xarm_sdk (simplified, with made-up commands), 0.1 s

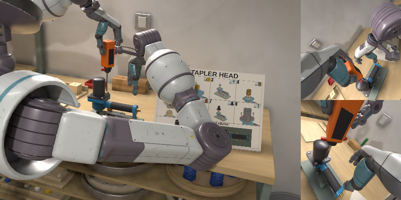R 737 -66 164, 2 5 -100, 79 61 4, 75, tips 22 10 153, 34 106 155, 9 106 154. L 679 30 316, -2 4 -100, -95 31 3, 35, tips 27 -30 153, 33 -86 155, 8 -85 154. Base. Camera -325 -712 594, 82 44 -37, 49 -87 6
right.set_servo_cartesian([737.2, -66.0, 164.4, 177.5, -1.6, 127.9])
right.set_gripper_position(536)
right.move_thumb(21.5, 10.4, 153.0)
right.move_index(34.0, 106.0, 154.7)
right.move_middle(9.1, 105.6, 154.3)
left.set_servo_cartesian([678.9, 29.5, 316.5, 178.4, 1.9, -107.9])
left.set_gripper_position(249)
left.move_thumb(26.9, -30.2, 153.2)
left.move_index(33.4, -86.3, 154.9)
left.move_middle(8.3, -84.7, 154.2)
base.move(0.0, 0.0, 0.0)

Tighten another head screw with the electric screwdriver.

right.set_servo_cartesian([736.8, -65.7, 164.6, 177.5, -1.5, 127.9])
right.set_gripper_position(538)
right.move_thumb(21.6, 11.0, 153.0)
right.move_index(34.2, 106.1, 154.7)
right.move_middle(8.7, 105.9, 154.4)
left.set_servo_cartesian([695.9, 39.1, 317.5, 178.8, 1.5, -113.9])
left.set_gripper_position(139)
left.move_thumb(30.6, -74.2, 136.2)
left.move_index(30.7, -60.3, 146.9)
left.move_middle(7.5, -63.5, 145.2)
base.move(0.0, 0.1, 0.0)
